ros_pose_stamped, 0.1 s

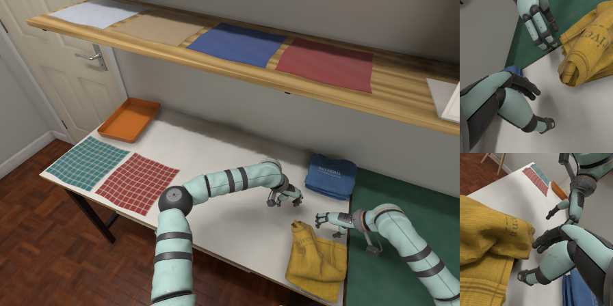R 565 -51 912, 0 6 -100, 22 97 6, 45, tips 13 11 105, 18 68 105, 3 68 105. L 614 93 904, 0 0 -100, -47 89 0, 46, tips 12 -10 104, 18 -68 105, 3 -68 105. Base. Camera 119 157 1641, 64 22 -74, 37 -93 5
right_pose: {position: {x: 0.5647, y: -0.0506, z: 0.9122}, orientation: {x: -0.113, y: -0.993, z: -0.029, w: 0.002}}
right_gripper: {position: 0.0448}
right_thumb: {thumb_x: 0.0129, thumb_y: 0.0107, thumb_z: 0.1047}
right_index: {index_x: 0.0177, index_y: 0.0680, index_z: 0.1052}
right_middle: {middle_x: 0.0032, middle_y: 0.0681, middle_z: 0.1050}
left_pose: {position: {x: 0.6138, y: 0.0932, z: 0.9041}, orientation: {x: 0.240, y: -0.971, z: -0.001, w: 0.001}}
left_gripper: {position: 0.0458}
left_thumb: {thumb_x: 0.0124, thumb_y: -0.0100, thumb_z: 0.1043}
left_index: {index_x: 0.0176, index_y: -0.0684, index_z: 0.1053}
left_middle: {middle_x: 0.0034, middle_y: -0.0683, middle_z: 0.1050}
base: {forward: 0.0000, left: 0.0000, turn_left: 0.000}

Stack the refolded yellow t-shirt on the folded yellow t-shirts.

right_pose: {position: {x: 0.5592, y: -0.0492, z: 0.9111}, orientation: {x: -0.035, y: -0.999, z: -0.029, w: 0.001}}
right_gripper: {position: 0.0452}
right_thumb: {thumb_x: 0.0131, thumb_y: 0.0111, thumb_z: 0.1047}
right_index: {index_x: 0.0176, index_y: 0.0679, index_z: 0.1052}
right_middle: {middle_x: 0.0037, middle_y: 0.0676, middle_z: 0.1050}
left_pose: {position: {x: 0.6139, y: 0.0935, z: 0.9040}, orientation: {x: 0.240, y: -0.971, z: 0.000, w: 0.001}}
left_gripper: {position: 0.0463}
left_thumb: {thumb_x: 0.0125, thumb_y: -0.0097, thumb_z: 0.1043}
left_index: {index_x: 0.0175, index_y: -0.0688, index_z: 0.1053}
left_middle: {middle_x: 0.0034, middle_y: -0.0689, middle_z: 0.1050}
base: {forward: 0.0001, left: 0.0001, turn_left: 0.000}
